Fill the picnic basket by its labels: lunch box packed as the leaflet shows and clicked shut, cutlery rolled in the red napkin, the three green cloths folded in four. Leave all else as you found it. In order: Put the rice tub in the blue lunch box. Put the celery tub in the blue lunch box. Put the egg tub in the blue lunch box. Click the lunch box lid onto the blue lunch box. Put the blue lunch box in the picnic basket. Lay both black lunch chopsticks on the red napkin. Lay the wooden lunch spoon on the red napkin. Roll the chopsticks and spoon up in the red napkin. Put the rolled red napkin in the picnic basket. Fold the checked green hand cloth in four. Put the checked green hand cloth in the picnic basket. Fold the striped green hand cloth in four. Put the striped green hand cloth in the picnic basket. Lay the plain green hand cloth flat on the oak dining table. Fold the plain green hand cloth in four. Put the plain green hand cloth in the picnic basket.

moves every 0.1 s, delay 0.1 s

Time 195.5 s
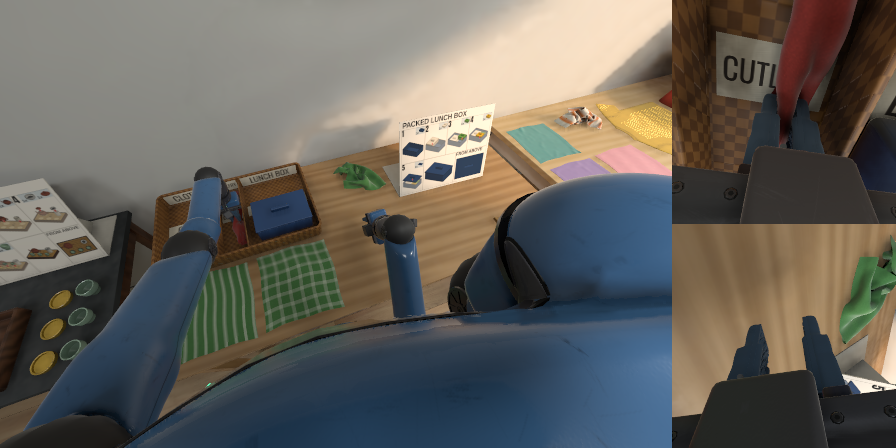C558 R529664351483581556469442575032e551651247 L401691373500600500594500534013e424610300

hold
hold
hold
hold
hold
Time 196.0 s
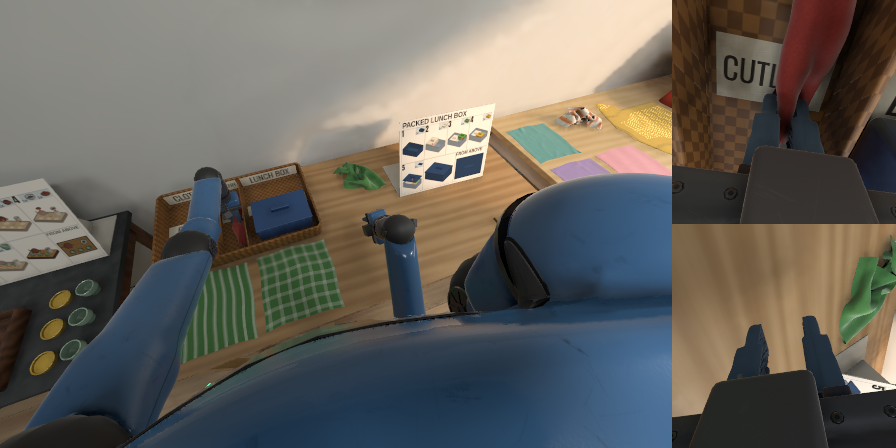C558 R529664351483581556469442575032e551651247 L401691373500600500594500534013e424610300

hold
hold
hold
hold
hold
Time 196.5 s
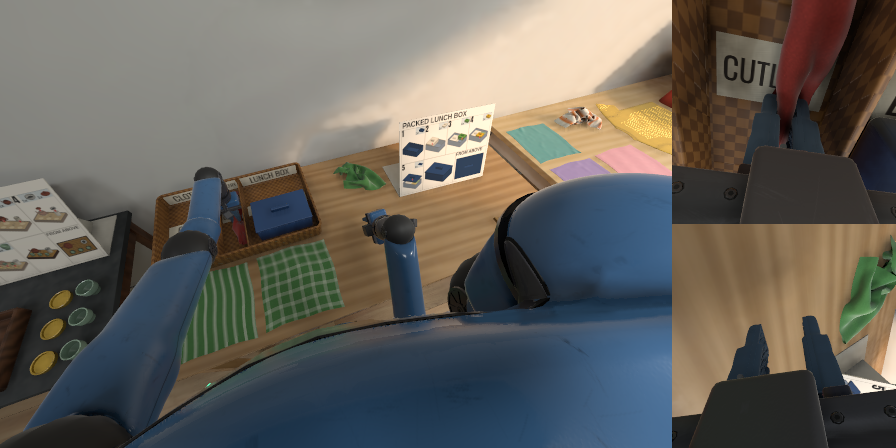C558 R529664351483581556469442575032e551651247 L401691373500600500594500534013e424610300

hold
hold
L501500500
hold
hold
hold
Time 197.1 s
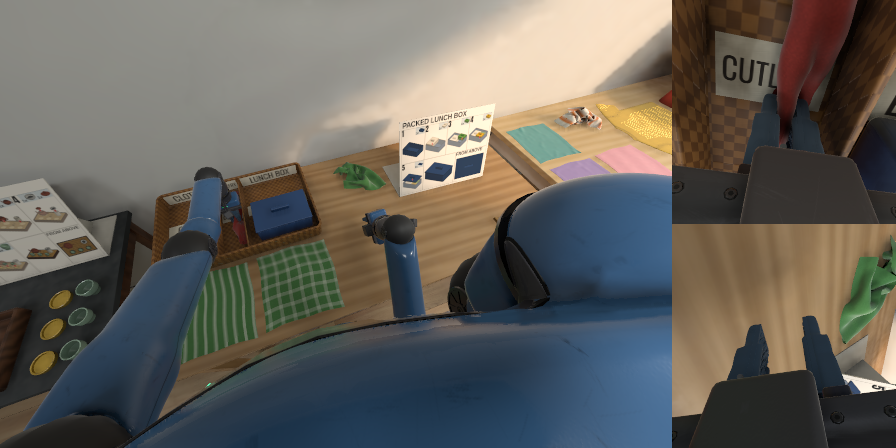C558 R529664351483581556469442575032e551651247 L401691373500600500594500534013e424610300

hold
hold
hold
hold
hold
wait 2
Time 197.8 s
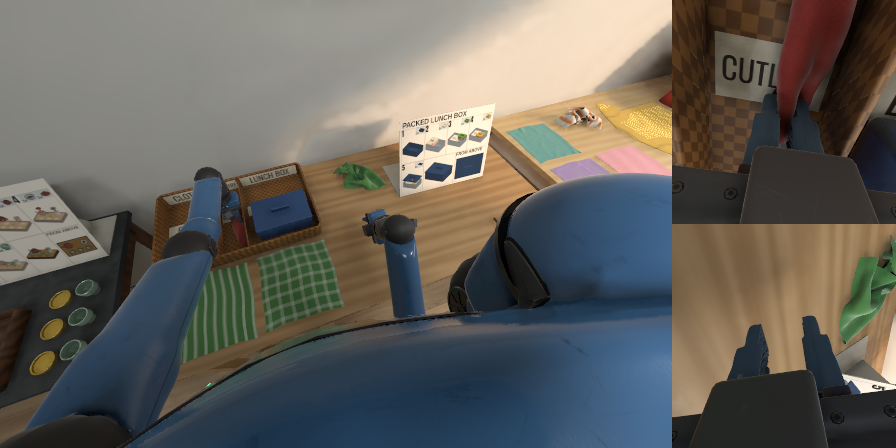C558 R529664351483581556469442575032e551651247 L401691373500600500594500534013e424610300

hold
hold
hold
L499500500500500500506
L498500499500500500510
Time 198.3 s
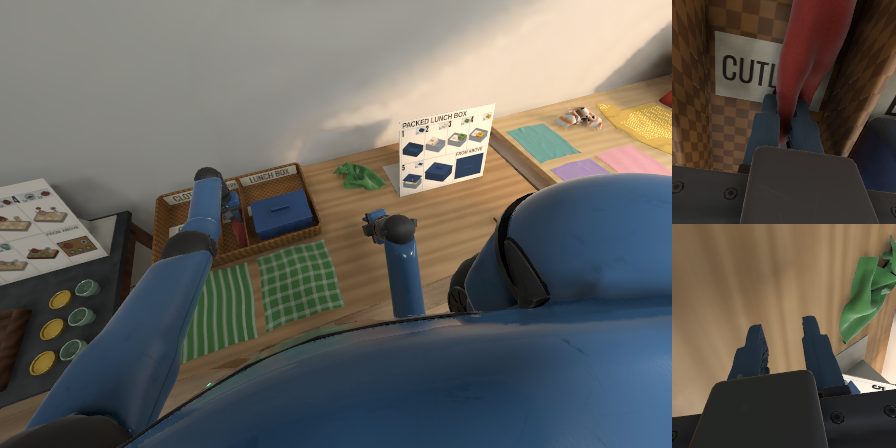C558 R529664351483581556469442575032e551651247 L401691373500600500594500534013e424610300

L498500499500500500507
L499500499500500500517
L499499499
L498500499500500500517
hold
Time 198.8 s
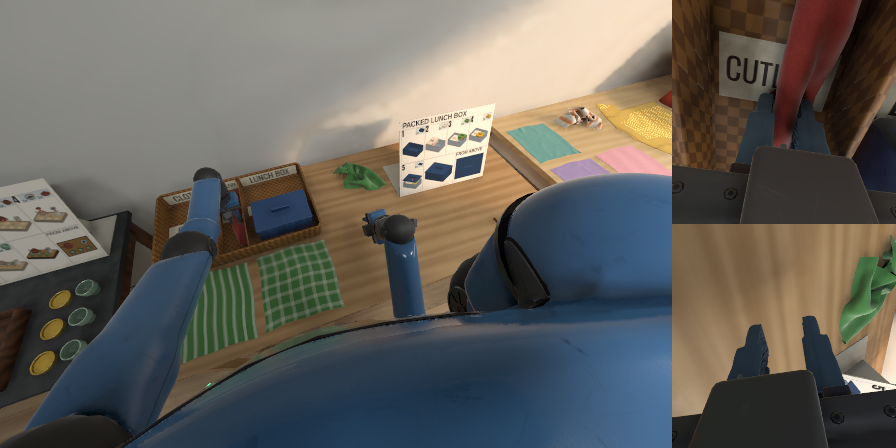C558 R529664351483581556469442575032e551651247 L401691373500600500594500534020e424610300

L498499500
hold
L500499500
L501493499
L500486499
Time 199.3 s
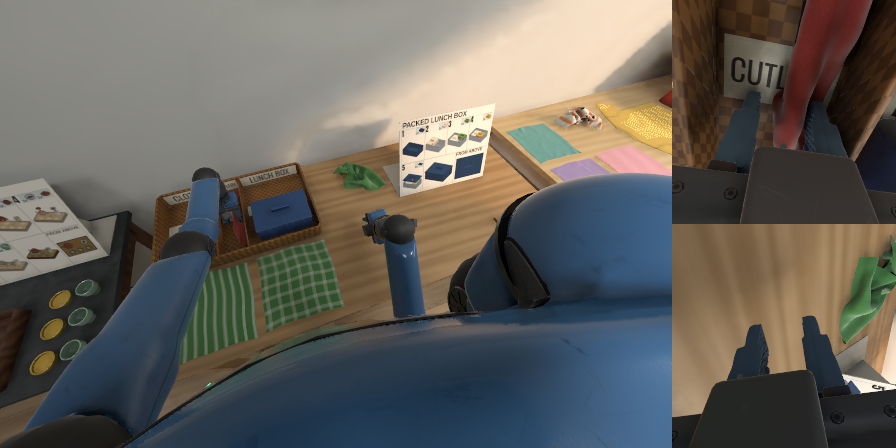C558 R529664351483581556469442575032e551651247 L400691373500600500594500534040e424610300

L500481498
L500477498
L501475498
L501474498
L500475498
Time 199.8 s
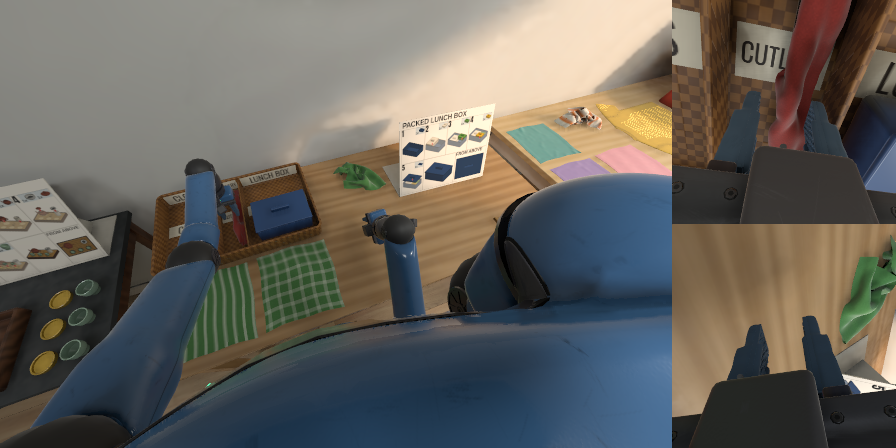C558 R529664351483581556469442575032e551651247 L400679372500600500594500534040e425616296

L500476498
L500480499
L500484499
L500491499
hold
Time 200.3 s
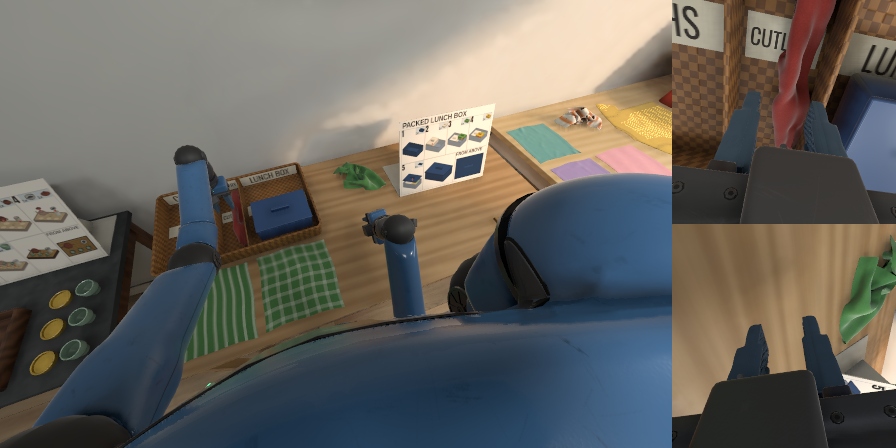C558 R529664351483581556469442575032e551651247 L400667371500600500594500534040e425616296

hold
L500500501501504500503
L499501501502507499505
L498501500502508499500
L497501499502510499504
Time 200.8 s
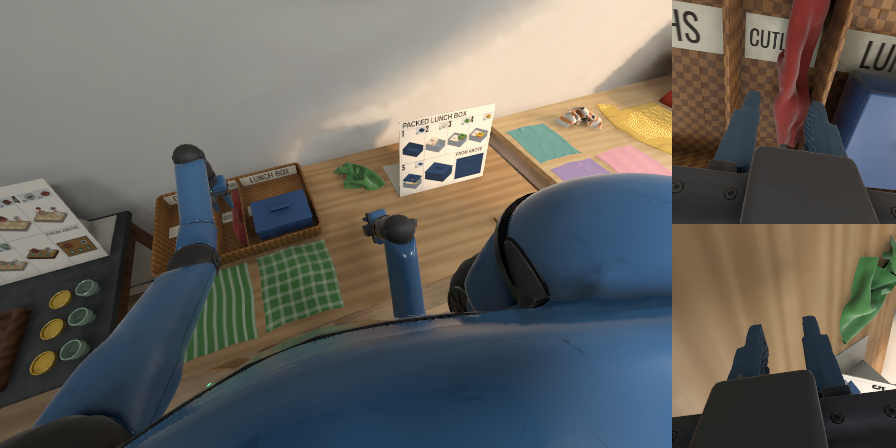C558 R529664351483581556469442575032e551651247 L400668372501600501596499528045e424617295

L497501499502511499500
L498501500503511499504
L498501500503512498500
L498501500503513498504
L497502500503514499500
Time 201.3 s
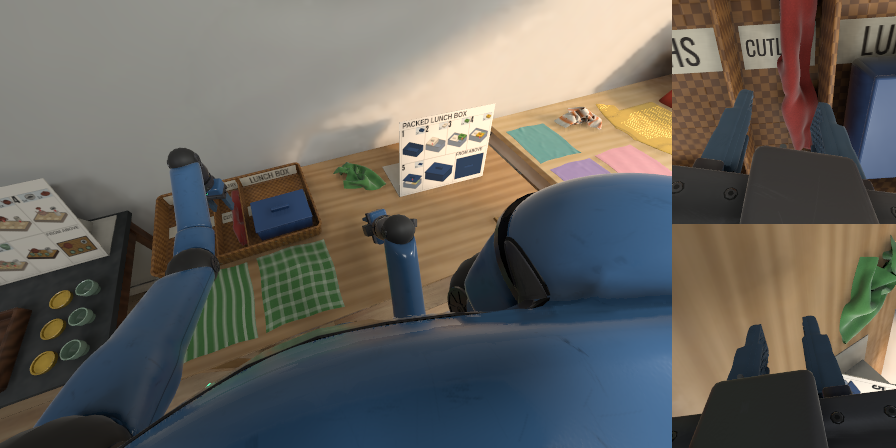C558 R529664351483581556469442575032e551651247 L399668371504600505600496508051e423619293

L497502500504515499505
L497501500504516498500
L497501499504516498504
L496502499504516498500
L496502500504516498505
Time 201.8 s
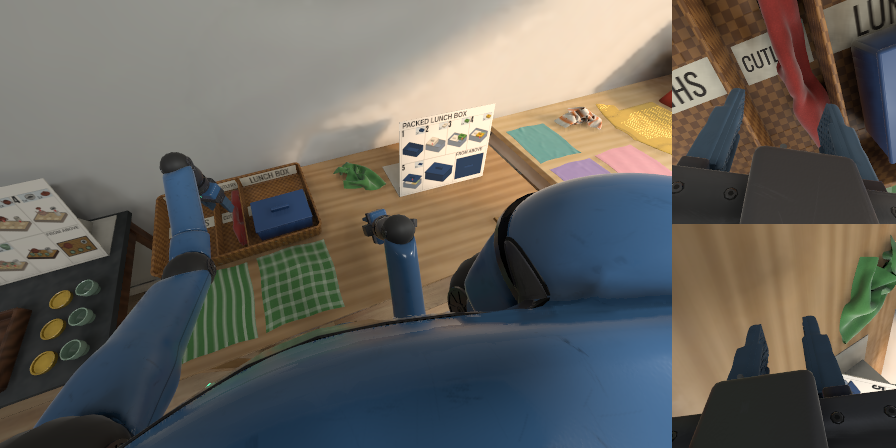C558 R529664351483581556469442575032e551651247 L397669371509599511597493479064e421620291

L497501500504517498500
L497501499504517498504
L497502499504516499500
L497502499504516499505
L497502499503516498500
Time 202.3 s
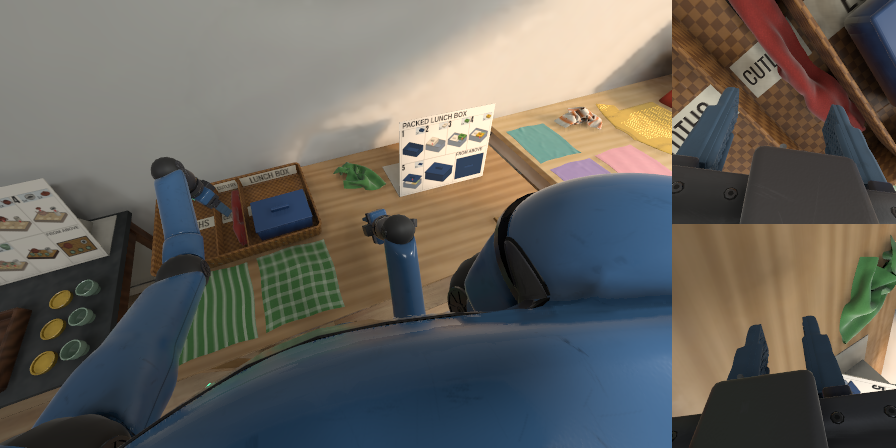C558 R529664351483581556469442575032e551651247 L395671371517598514583493445078e418620290

L497501500503516498504
L497501499504516498500
L497501499504515498504
L497501499503514499500
L498501499503513499503
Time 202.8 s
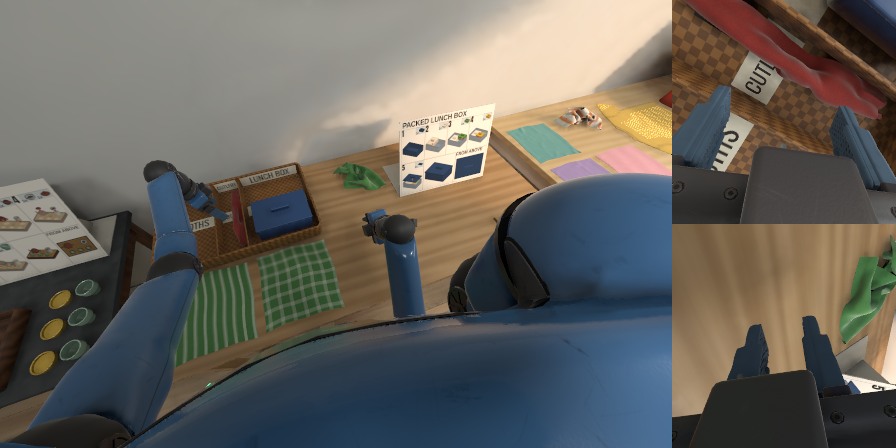C558 R529664351483581556469442575032e551651247 L393672371524596514565495424086e415617291

L498501499503513499500
L498501499503512499503
L498501499502510498500
L498501499502510499500
L498500499502509499500
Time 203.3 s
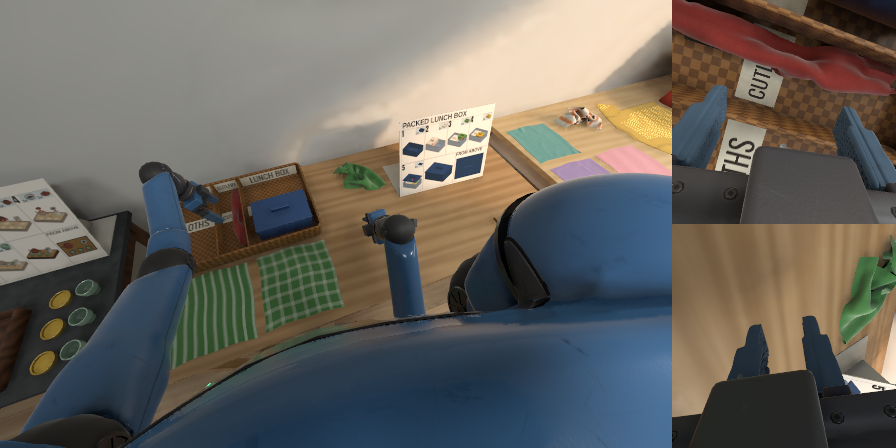C558 R529664351483581556469442575032e551651247 L392672370530595513545498411092e412614292

L499500499502507499500
L499500500501504500500
hold
hold
hold
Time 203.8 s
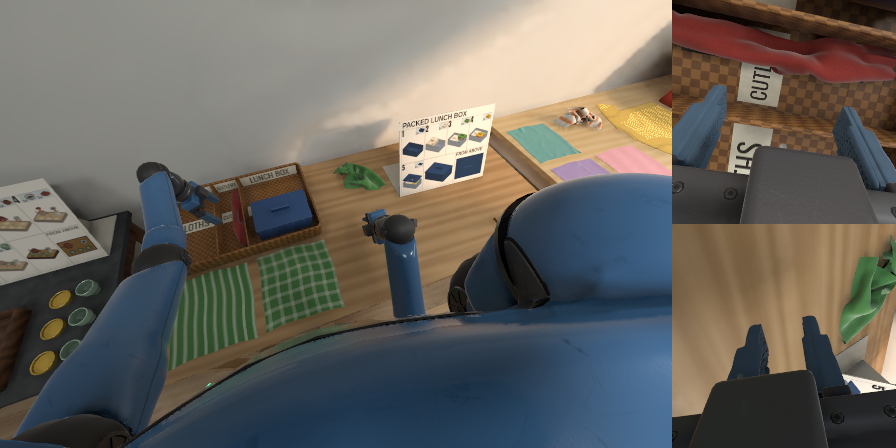C558 R529664351483581556469442575032e551651247 L391673370532594512535500406092e411612293

L501500500500497500500
L502500501499493500497
L502500501498491501500
L502499501498490501500
L502500501497490501497
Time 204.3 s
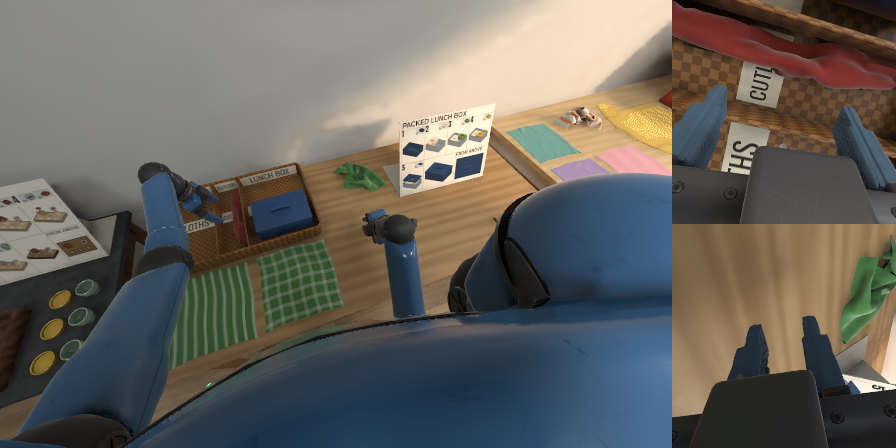C558 R529664351483581556469442575032e551651247 L392673370530594513545498411089e413615292

L502500501497489501493
L502500501497487502500
L502500501497486502496
L503500501497486501500
L503500501497486501495
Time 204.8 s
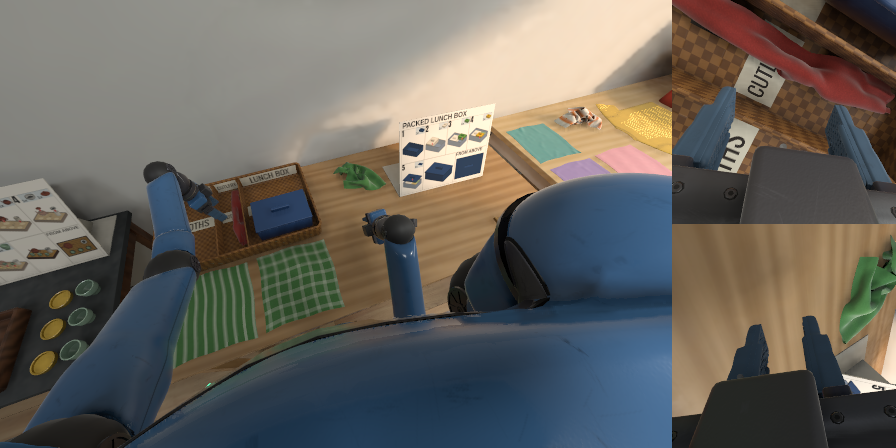C558 R529664351483581556469442575032e551651247 L393673371525596514563495422078e415617291

L503500501496485502500
L503500501496484502496
L503500501496484502500
L503500501496484502495
L504500501497483502500
